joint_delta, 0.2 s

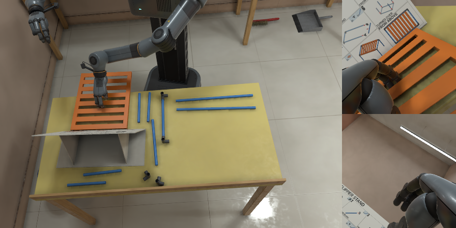R joints -44 62 58 127 135 -35 -45, 456 -405 1164, 67 38 -63, 55 31 77, 31, tips 16 23 124, 26 71 125, 6 71 124, -13 40 67. L joints 76 -9 -98 63 42 -78 115, 502 -235 799, 1 0 -100, -98 -19 -1, 72, tips 17 -2 124, 28 -92 125, 6 -90 125, -13 -42 57. Torso joints 652. Base. Camera 1231 369 2051, -48 -15 -86, -20 98 -6

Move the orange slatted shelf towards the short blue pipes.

Rt500500500i500500500m500500500r500500500 L504506509509503495496504t500500500i500497500m500496500r500501501 B500500500
